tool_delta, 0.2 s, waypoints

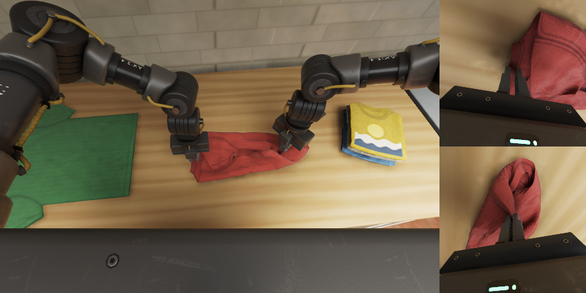R 217 608 345, 0 100 0, 65 0 -76, 3. L -88 631 317, 0 100 0, 99 0 11, 10. Base. Head 0 60. Camera 645, 0 87 50, 100 0 0

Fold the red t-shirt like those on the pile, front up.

R501500499500500500499 L500500501500500500500 B500500500 E499500
